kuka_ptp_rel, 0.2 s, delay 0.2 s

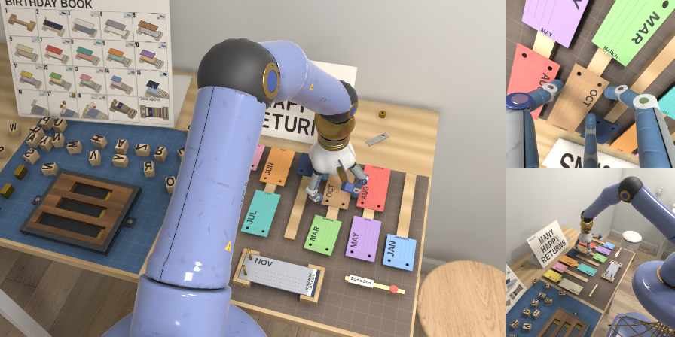R joints -3 56 -18 87 23 40 -115, 578 -80 23, 0 0 -100, 0 100 0, 63, tips 0 -54 147, 28 16 146, -28 16 147. Torso joints 579. Base. Camera -57 -171 896, 58 24 -78, 30 -95 -7

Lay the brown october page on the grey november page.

PTP_REL {A1 0.00, A2 0.04, A3 -0.01, A4 -0.07, A5 0.00, A6 0.04, A7 0.02}
GRIP(46.3)
SET_thumb({thumb_x 0.0, thumb_y 14.0, thumb_z 0.0})
SET_index({index_x -4.9, index_y -1.4, index_z 1.7})
SET_middle({middle_x 5.0, middle_y -3.1, middle_z 1.5})
